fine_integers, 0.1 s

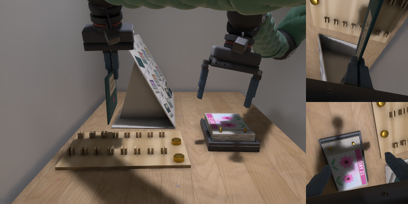R 600 -33 921, 19 2 -98, 98 5 20, 110. L 876 -34 982, 2 -36 -93, 100 8 -1, 2. Base. Camera 732 635 1092, 6 -96 -26, -100 -6 -1
59974,-3274,92104,20741,21751,2254,10980,87560,-3369,98221,19350,21036,-3720,202,0,0,0

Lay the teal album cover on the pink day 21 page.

61499,-2637,94437,19784,21111,3793,10980,85911,-4223,101707,19404,21614,-4693,2,0,4,0
